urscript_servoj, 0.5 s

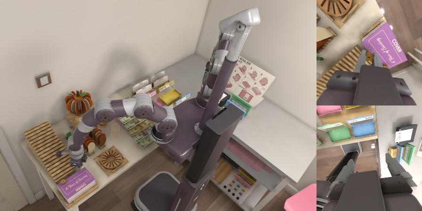R joints 58 -2 28 120 0 34 -59, 207 -421 371, 0 0 -100, 1 -100 0, 94. L joints 56 50 34 71 0 26 166, 302 545 146, -1 -1 -100, -66 75 0, 22. Torso joints 891. Base. Camera -409 866 1434, 43 -55 -71, -69 -71 13
servoj([1.0153, -0.0330, 0.4920, 2.0928, 0.0074, 0.5930, -1.0297]) # right
rq_move(0) # right
servoj([0.9744, 0.8746, 0.5855, 1.2367, -0.0020, 0.4518, 2.8960]) # left
rq_move(195) # left
set_torso([0.891])
set_base([0.000, 0.000, 0.0000])

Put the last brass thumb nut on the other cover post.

servoj([0.9750, 0.9014, 0.5914, 1.2235, -0.0021, 0.4324, 2.8954]) # left
rq_move(254) # left
set_base([0.000, 0.000, 0.0001])
